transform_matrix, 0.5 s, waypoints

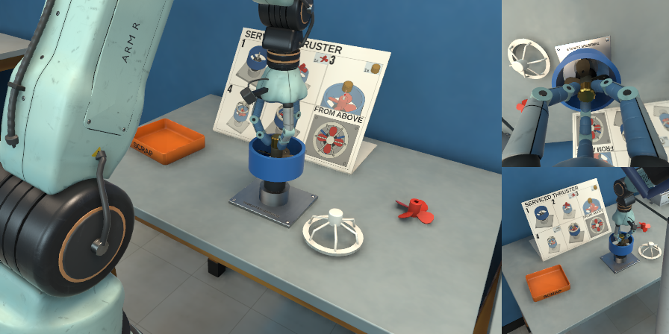R 412 165 150, 1 0 -100, 37 93 0, 19, tips 0 -17 146, 18 8 146, -14 8 146. Base. Camera -88 -391 521, 53 68 -51, 80 -60 2
matrix: -0.931 0.365 0.011 0.412 0.365 0.931 0.001 0.165 -0.010 0.005 -1.000 0.150; gripper: 0.019; thumb: 0.000 -0.017 0.146; index: 0.018 0.008 0.146; middle: -0.014 0.008 0.146
base: 0.000 0.000 0.000

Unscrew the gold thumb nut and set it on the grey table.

matrix: -0.814 -0.581 0.006 0.411 -0.581 0.814 -0.001 0.167 -0.005 -0.004 -1.000 0.150; gripper: 0.004; thumb: 0.000 -0.009 0.143; index: 0.004 0.000 0.139; middle: -0.002 0.008 0.142
